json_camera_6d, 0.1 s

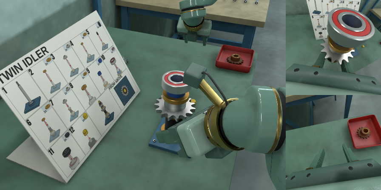R 198 -204 1136, 21 31 93, 94 20 -27, 58. L 55 62 533, -46 16 87, 80 -36 49, 42. Base. Camera 610, 0 -80 -60
{"right": {"position": [0.198, -0.204, 1.136], "rotation": [0.266, -0.931, 0.250, 0.942, 0.196, -0.274], "gripper": 0.058}, "left": {"position": [0.055, 0.062, 0.533], "rotation": [-0.388, -0.921, -0.037, 0.798, -0.356, 0.486], "gripper": 0.042}, "base": [0.000, 0.000, 0.000]}

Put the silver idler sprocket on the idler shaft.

{"right": {"position": [0.136, -0.203, 1.134], "rotation": [0.038, -0.955, 0.295, 0.999, 0.028, -0.037], "gripper": 0.058}, "left": {"position": [0.055, 0.061, 0.531], "rotation": [-0.386, -0.922, -0.041, 0.798, -0.356, 0.486], "gripper": 0.032}, "base": [0.000, 0.000, 0.000]}
